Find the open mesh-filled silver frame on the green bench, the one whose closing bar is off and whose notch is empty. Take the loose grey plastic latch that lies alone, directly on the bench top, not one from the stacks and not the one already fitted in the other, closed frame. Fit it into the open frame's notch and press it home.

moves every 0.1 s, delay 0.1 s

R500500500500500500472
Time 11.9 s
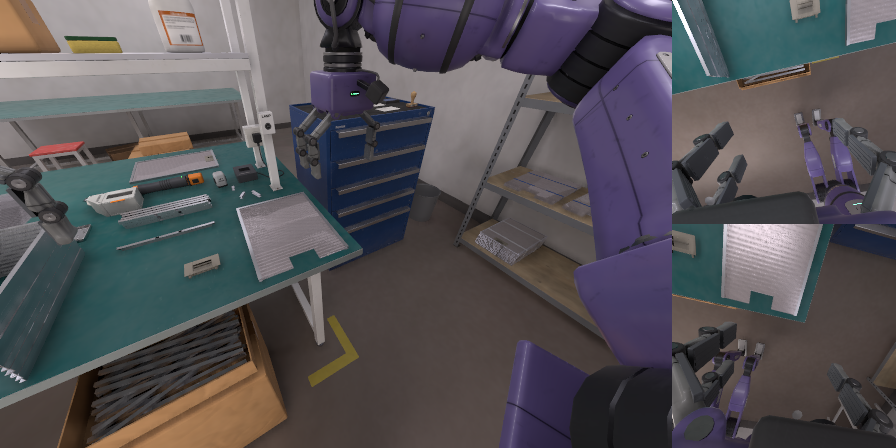C538 R503547362500600500587500549128e577499325 L412539287500600500587500549128e378495211

R493502499
R482506498
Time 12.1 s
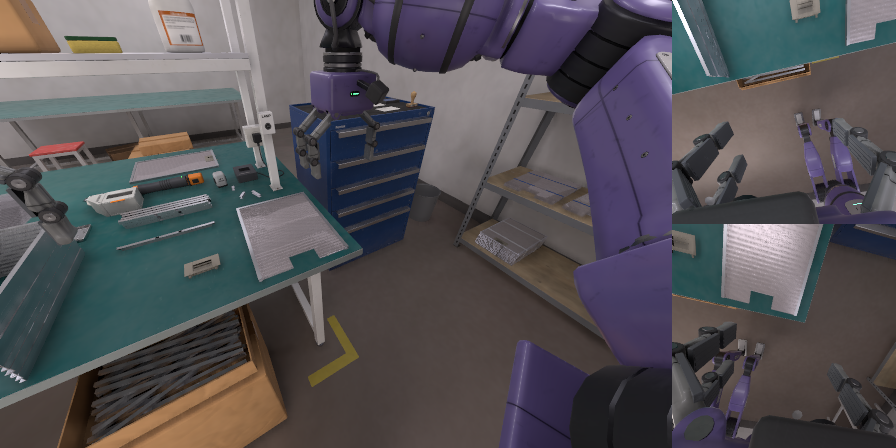C538 R501547362500600500587500549128e576499325 L412539287500600500587500549128e378495211

R468511497
R457515495
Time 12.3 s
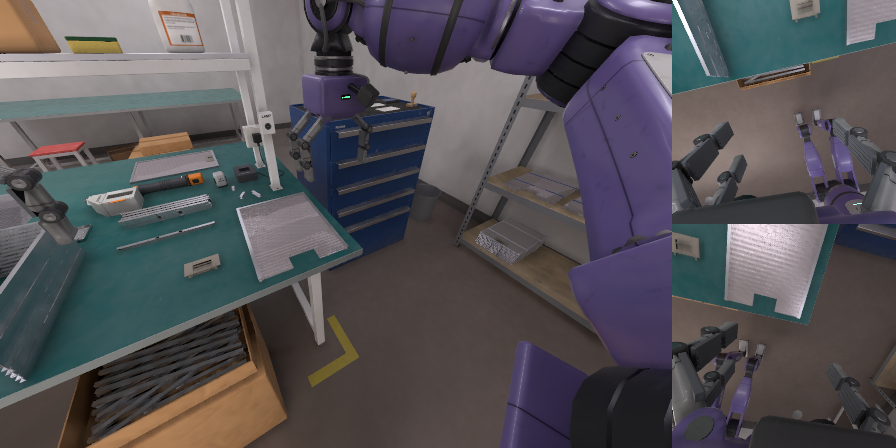C538 R493550361500600500587500549104e571499327 L412539287500600500587500549128e378495211

R452517494e461499511
R452518494e460499509
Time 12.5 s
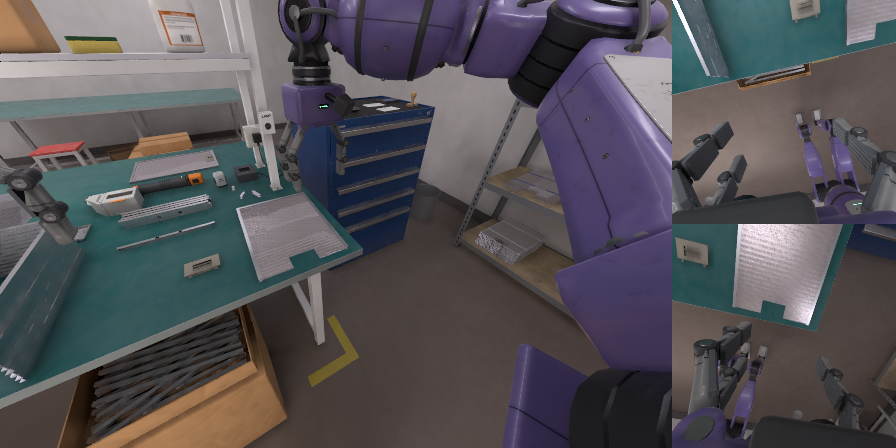C538 R485553360500600500587500549100e562499330 L412539287500600500587500549128e378495211

R452518494
R452519494
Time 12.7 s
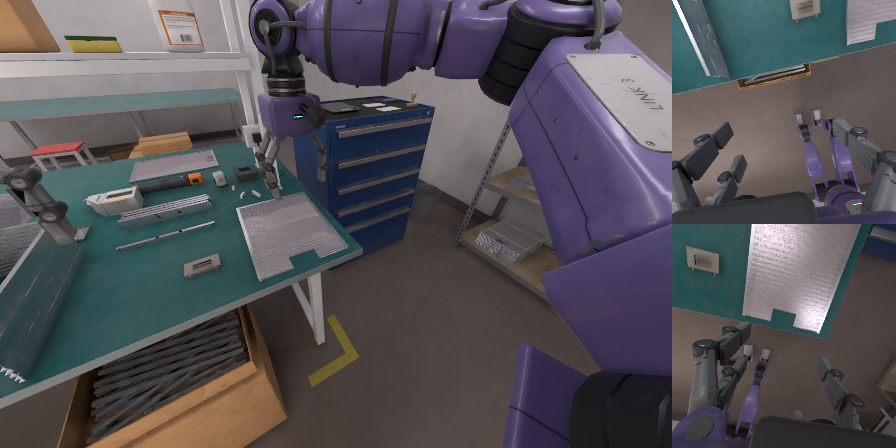C538 R471557358500600500587500549100e553500332 L412539287500600500587500549128e378495211

R452520495
R453520495
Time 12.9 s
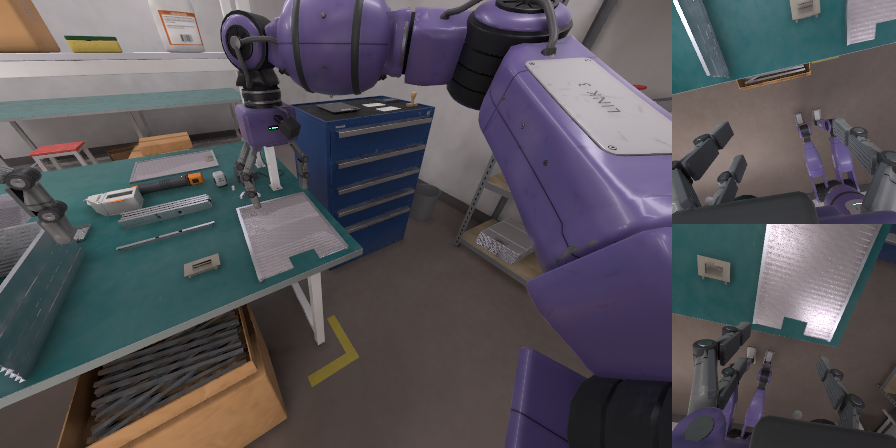C538 R464561357501600500587500549100e544501333 L412539287500600500587500549128e378495211

R453520495e457506500
R453521494
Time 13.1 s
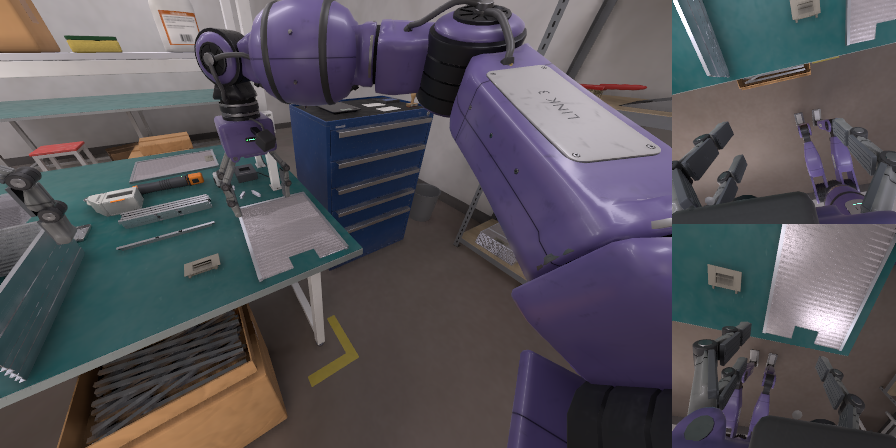C538 R453565356501600500587500549100e534503333 L412539287500600500587500549128e378495211

R453522494
R454524495
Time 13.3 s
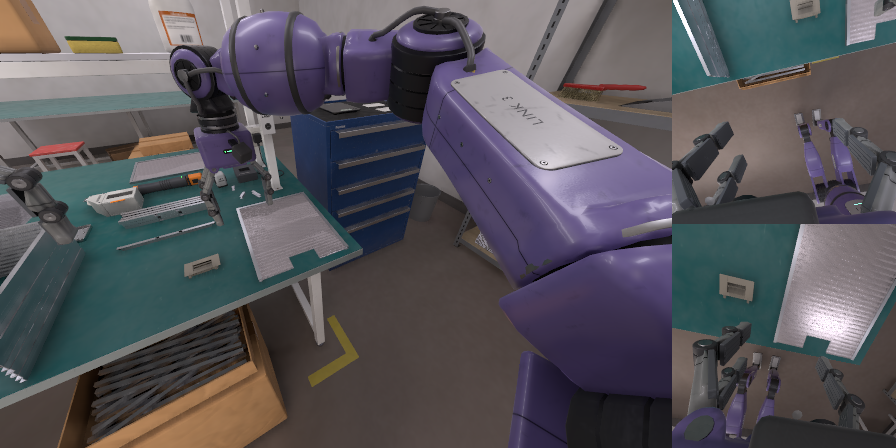C538 R443570355501600500587500549100e524506333 L412539287500600500587500549128e378495211

R455524496
R456526495
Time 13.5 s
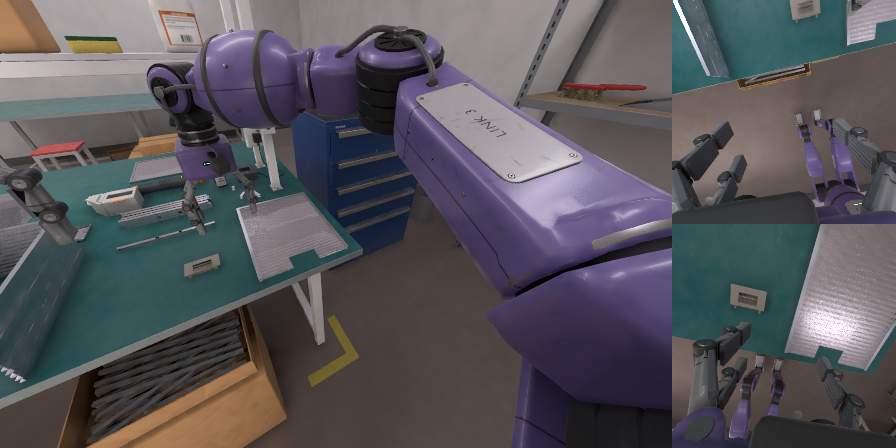C538 R431577354501600499587500549100e513510331 L412539287500600500587500549128e378495211

R457528495
R458530496
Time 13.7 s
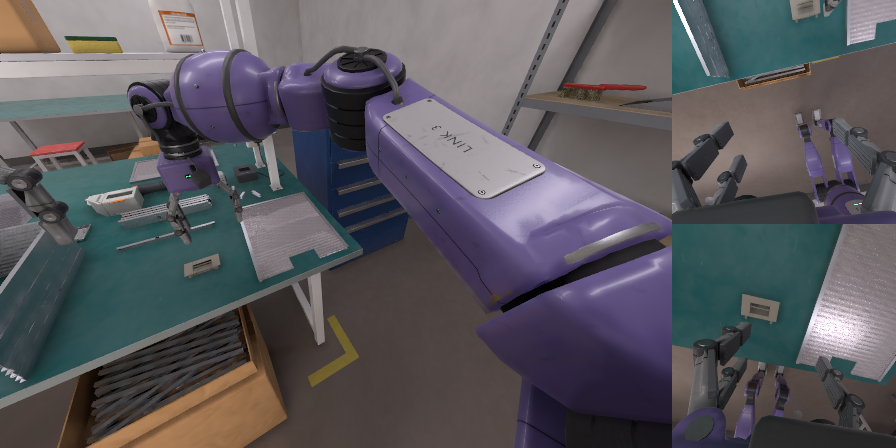C538 R424582353501600499587500549100e503515328 L412539287500600500587500549128e378495211

R464530497
R472530497
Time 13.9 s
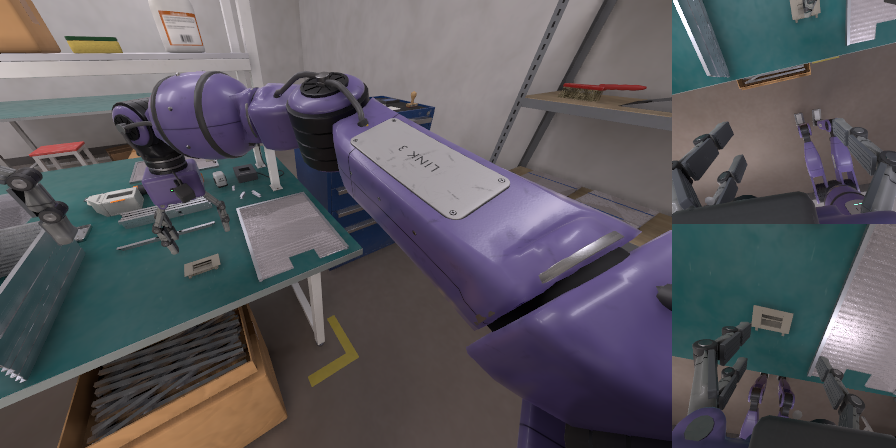C538 R414590352501600499587500549100e494521324 L412539287500600500587500549128e378495211

R482526499
R491521500
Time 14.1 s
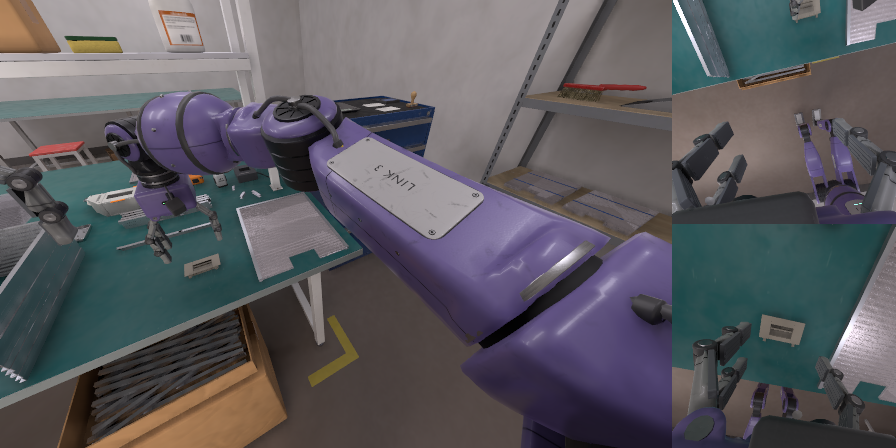C538 R411594351501600499587500549100e489525321 L412539287500600500587500549128e378495211

R496513501
hold
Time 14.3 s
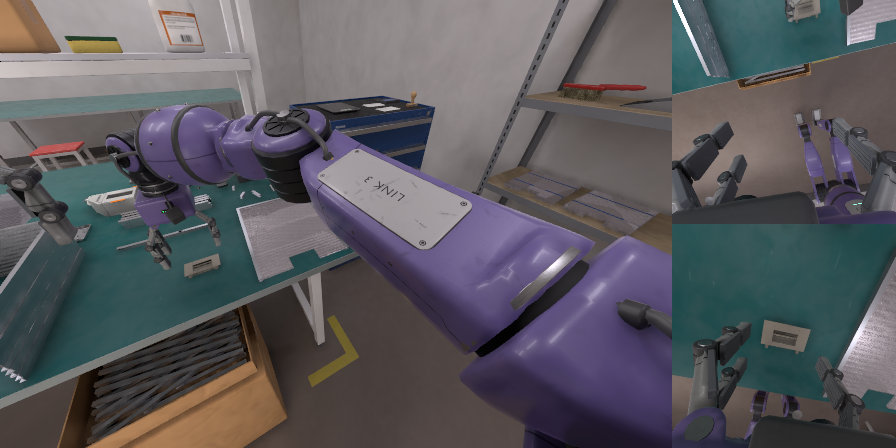C538 R410598351500600500587500549100e487527320 L412539287500600500587500549128e378495211

hold
hold
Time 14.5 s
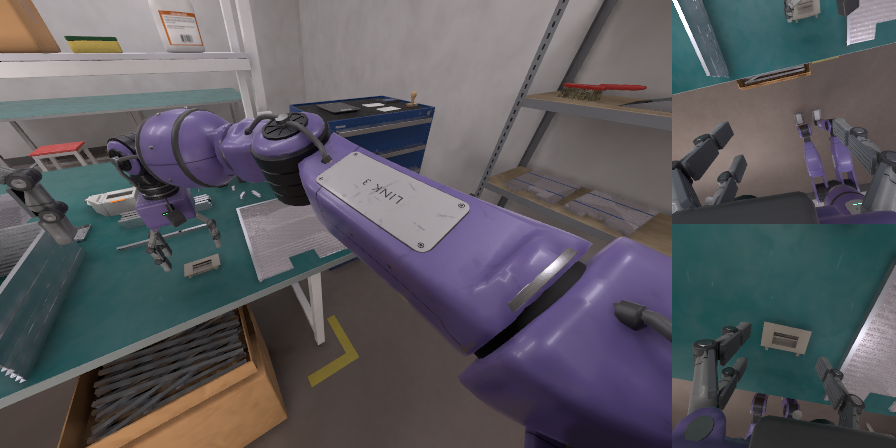C538 R410598351500600500587500549100e488527320 L412539287500600500587500549128e378495211

hold
R500510502
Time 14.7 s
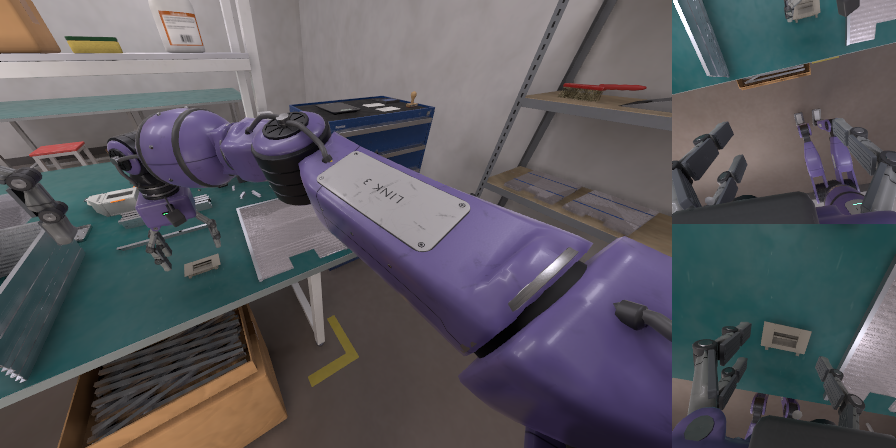C538 R410598351500600500587500549100e488527320 L412539287500600500587500549128e378495211

R500520503
R499525503
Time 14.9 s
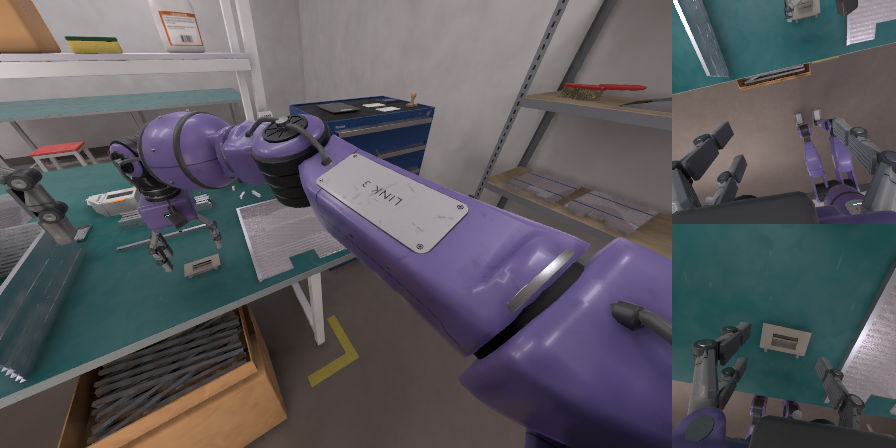C538 R410602352500600500587500549100e487530320 L412539287500600500587500549128e378495211

R499523503
R500518502
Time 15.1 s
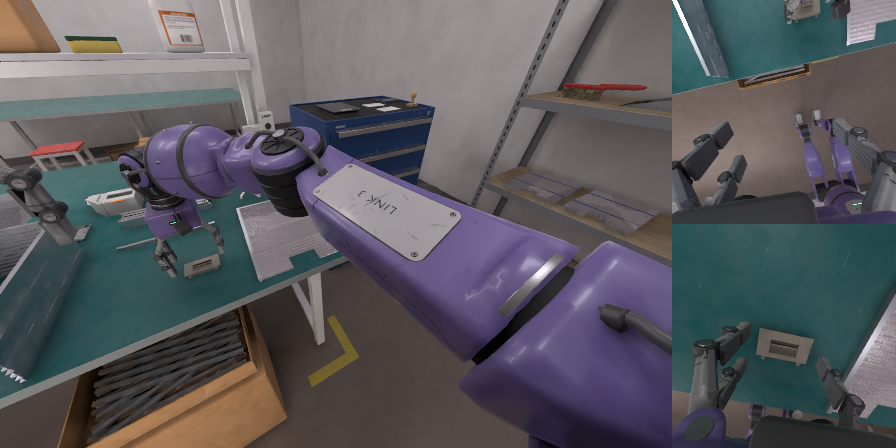C538 R410608353500600500587500549100e486533319 L412539287500600500587500549128e378495211

R500512500
R499505500
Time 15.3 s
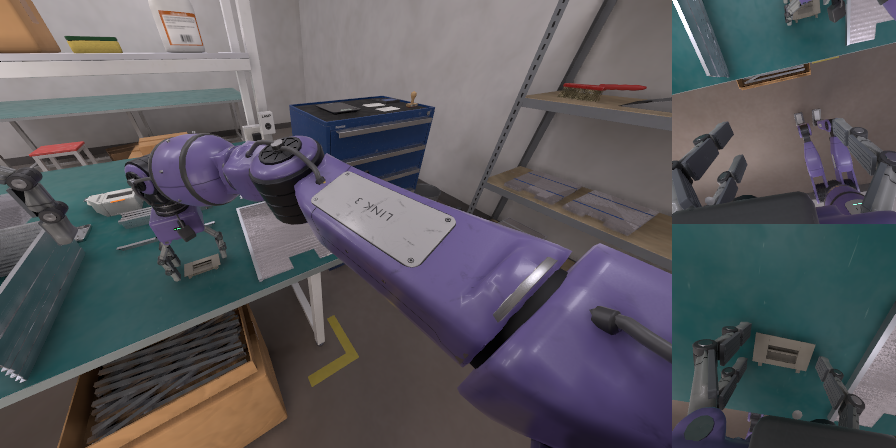C538 R410610353500600500587500549100e486535319 L412539287500600500587500549128e378495211

R500502500
hold
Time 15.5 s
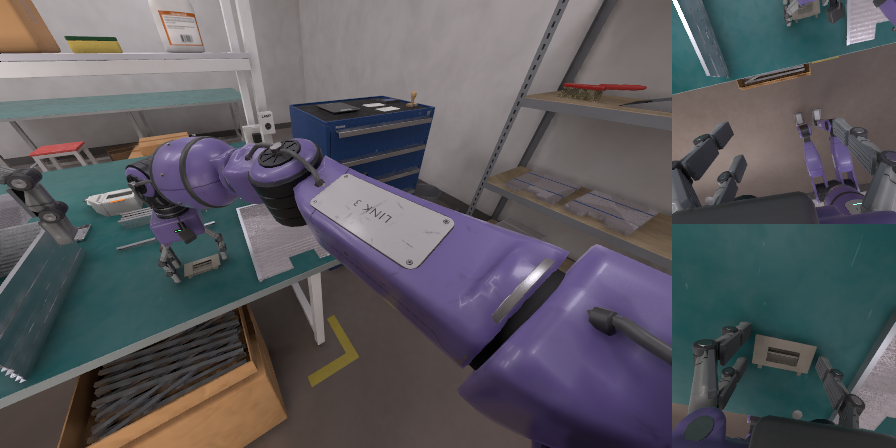C538 R410610353500600500587500549100e486535319 L412539287500600500587500549128e378495211

hold
R500500500500500500481
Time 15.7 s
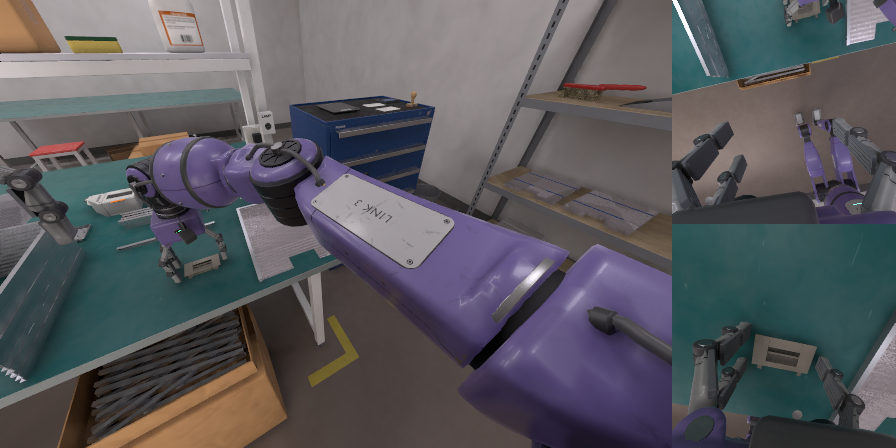C538 R410610353500600500587500549100e486535319 L412539287500600500587500549128e378495211

R499500500
hold
hold
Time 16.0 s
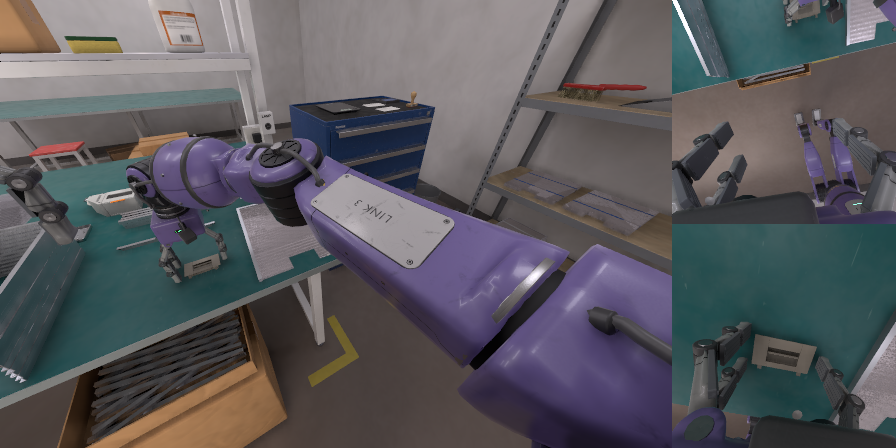C538 R409610353500600500587500549097e485535319 L412539287500600500587500549128e378495211

hold
hold
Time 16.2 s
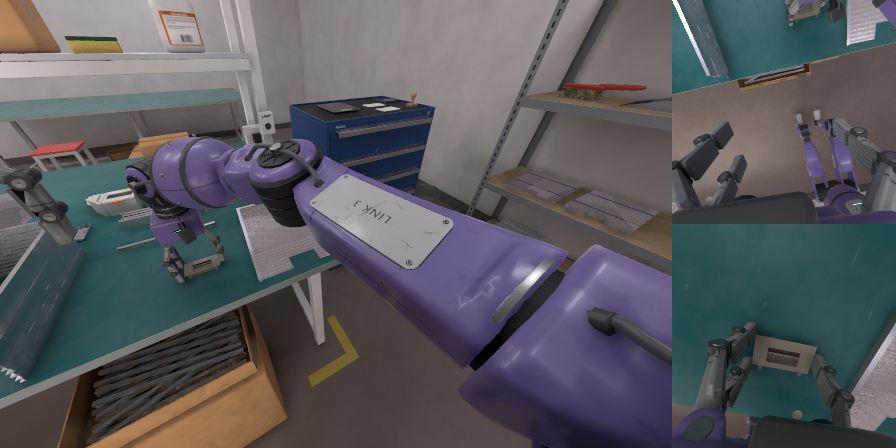C538 R409610353500600500587500549085e485535319 L412539287500600500587500549128e378495211

hold
R501498500500500500495
R503492501
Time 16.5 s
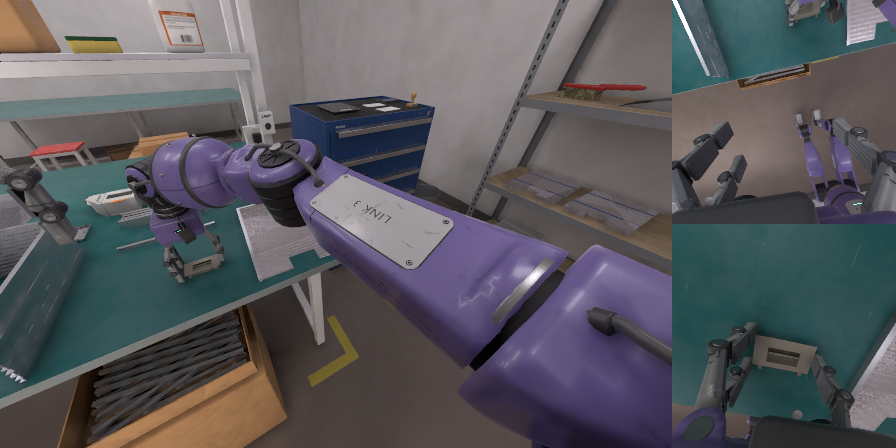C538 R409610353500600500587500549085e486535319 L412539287500600500587500549128e378495211

R507485502
R516480504e520480514
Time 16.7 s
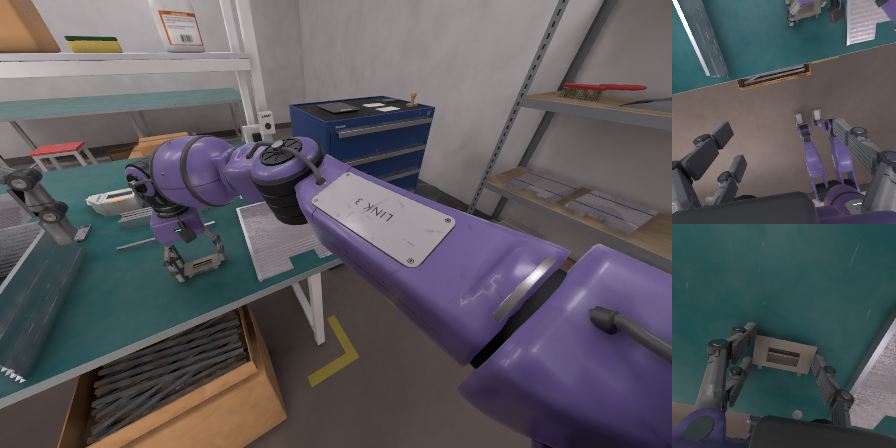C538 R411607353500600500587500549085e488533320 L412539287500600500587500549128e378495211

R527479507
R539481509
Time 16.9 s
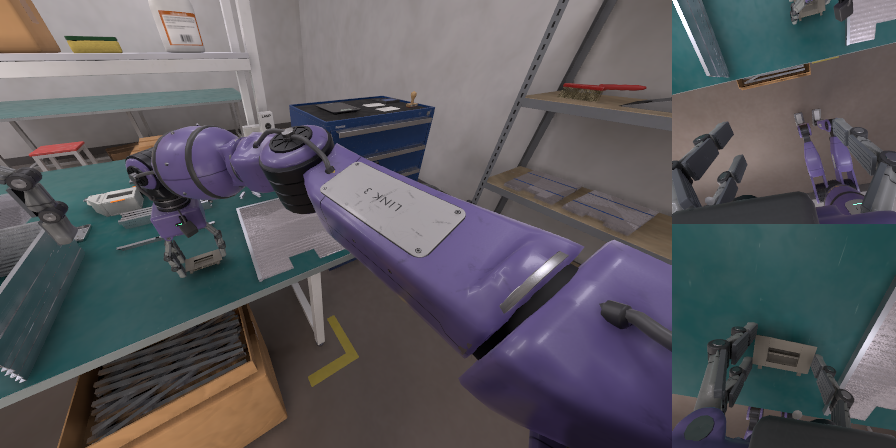C538 R415604354500600501587500549085e495527325 L412539287500600500587500549128e378495211

R548484511499501500500
R552488512
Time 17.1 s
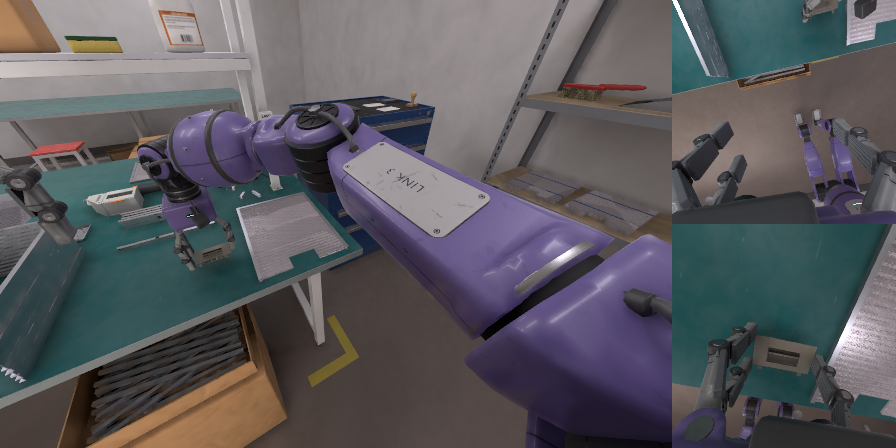C538 R424600356500600501587500549085e506523330 L412539287500600500587500549128e378495211

R553491513
R553494513e549487512
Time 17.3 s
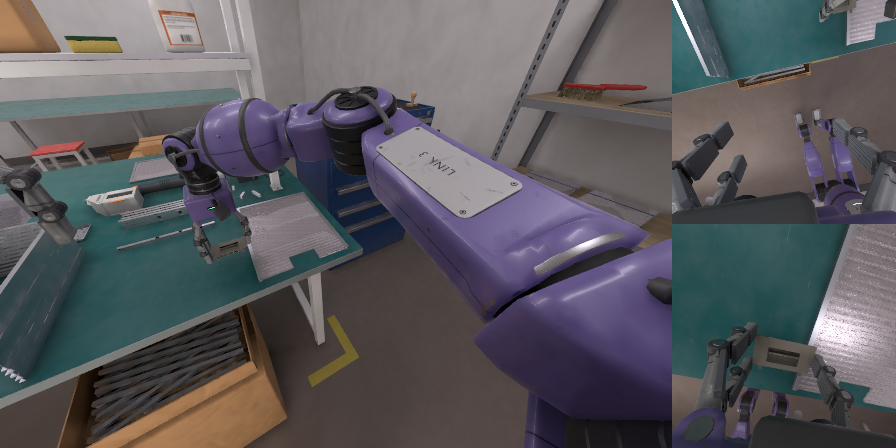C538 R435597359499600501588500548085e517520334 L412539287500600500587500549128e378495211

R553497513499501499500
R553500513
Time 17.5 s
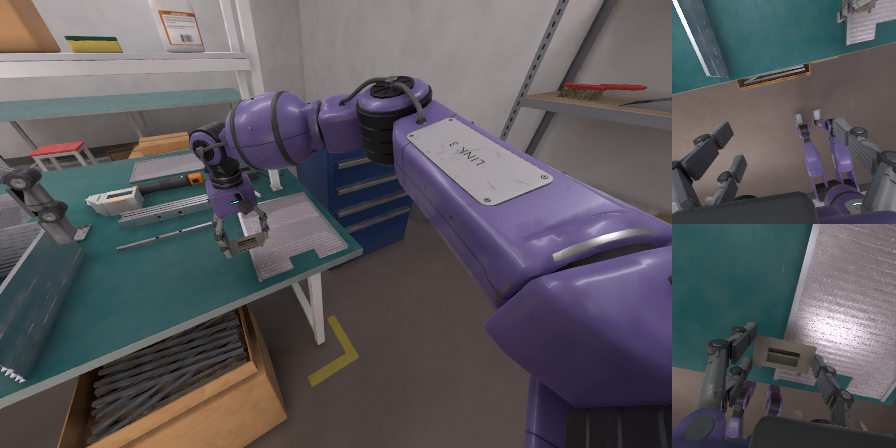C538 R446596361499600501588500548085e528517336 L412539287500600500587500549128e378495211

R553504513
R546506511
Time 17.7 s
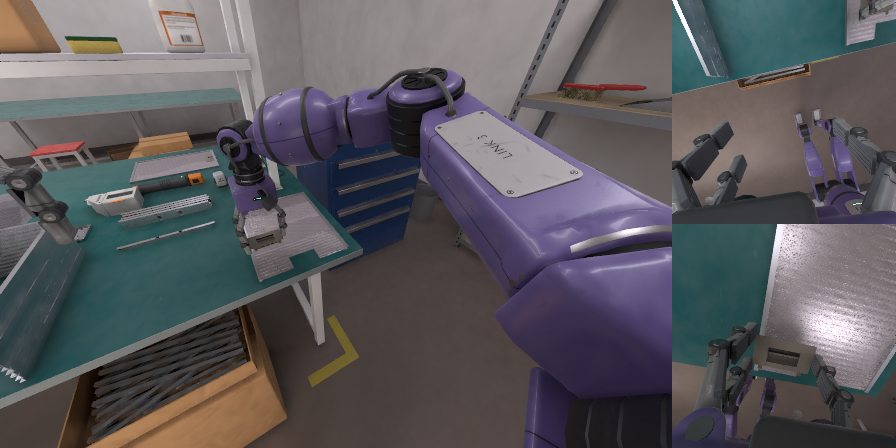C538 R458597364499600500588500547085e539517337 L412539287500600500587500549128e378495211

R537509508500501500500
R525511506
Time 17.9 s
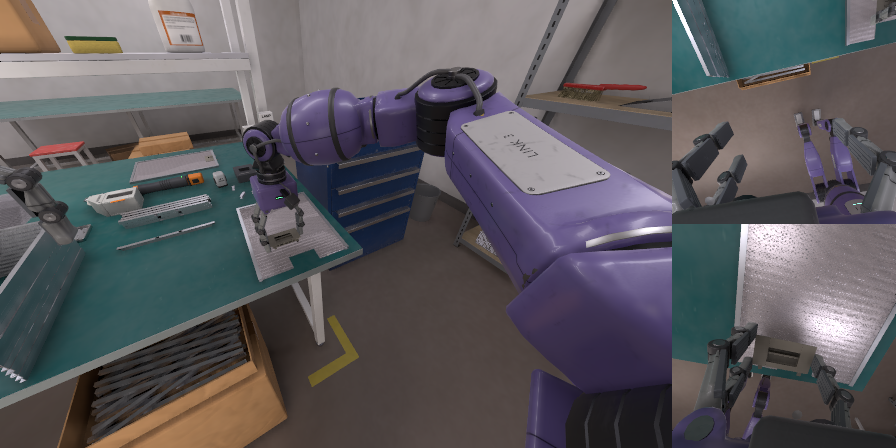C538 R467598366499600500588501547085e546518337 L412539287500600500587500549128e378495211

R514510504
R505506502
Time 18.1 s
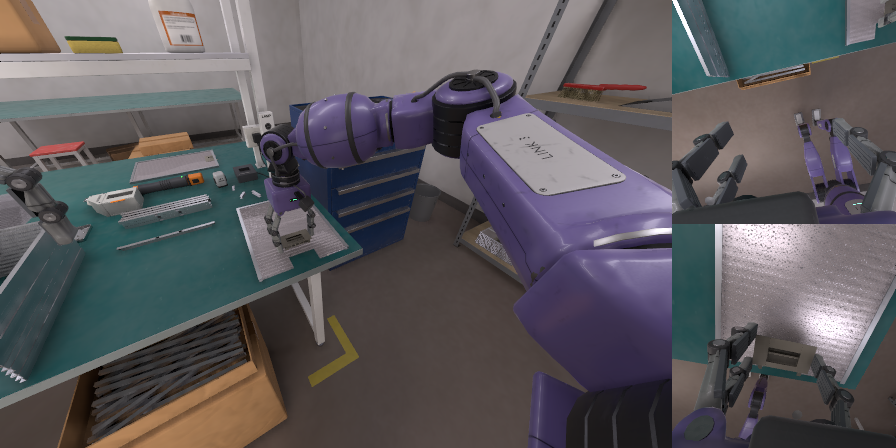C538 R472600368499600500588501547085e549519337 L412539287500600500587500549128e378495211

R501503500500500499500
hold
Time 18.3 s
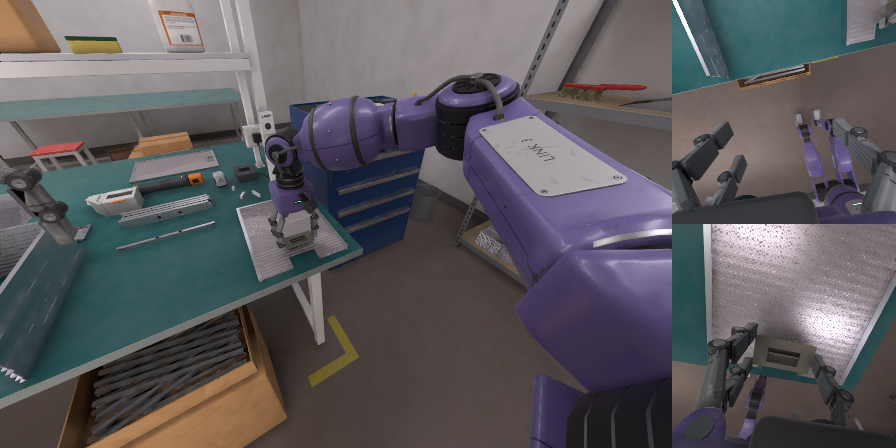C538 R473602368500600500588500547085e549519337 L412539287500600500587500549128e378495211

hold
R503502494
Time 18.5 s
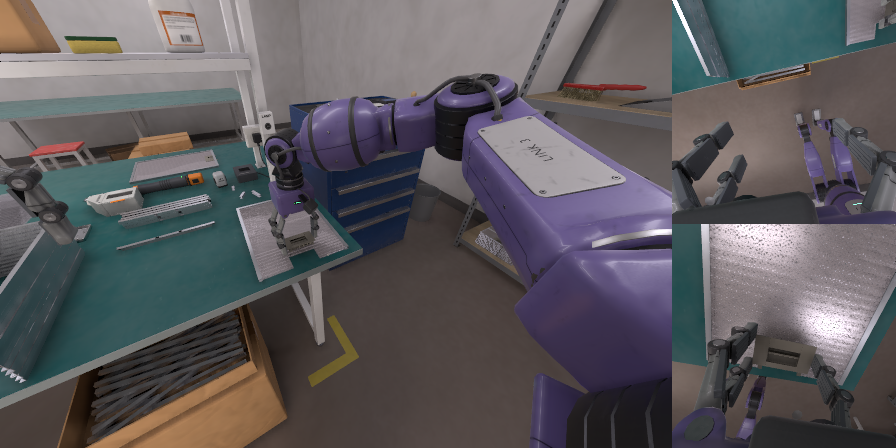C538 R473602368500600500588500547085e549519337 L412539287500600500587500549128e378495211

R506505488e509497499
R508508485e510497499
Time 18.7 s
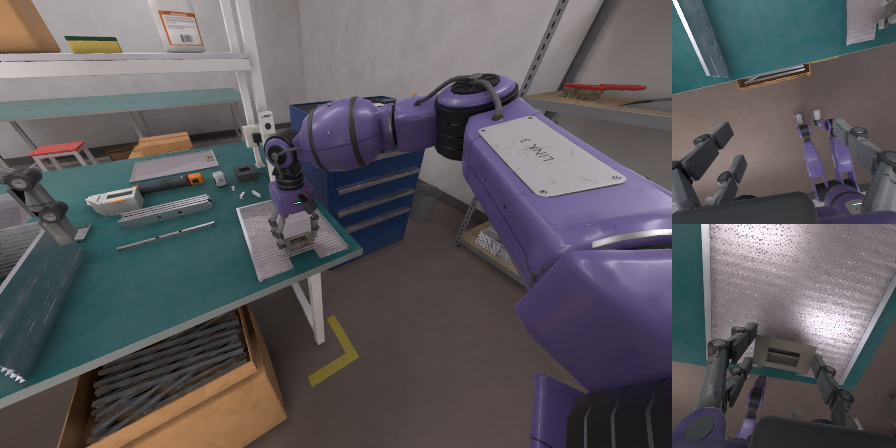C538 R474602366500600500588500547085e551518337 L412539287500600500587500549128e378495211

R508510486e509500499
R506512490e506503500
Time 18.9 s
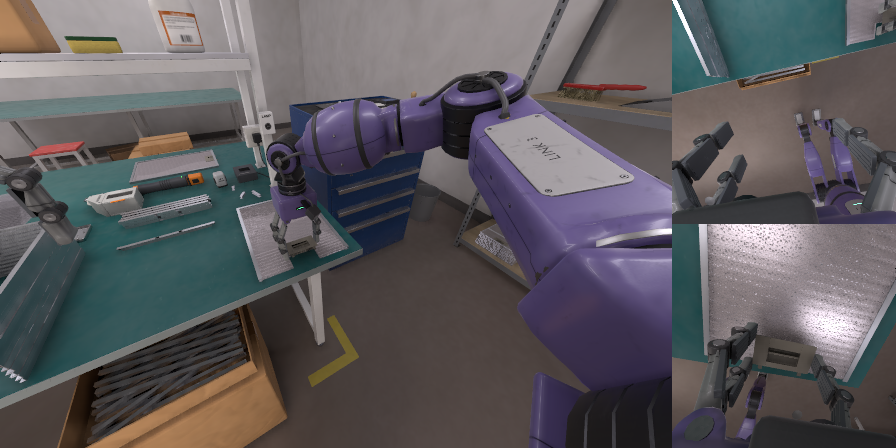C538 R476604363500600501588500547085e553518337 L412539287500600500587500549128e378495211

R503511495499500500500e503503500
R501508499
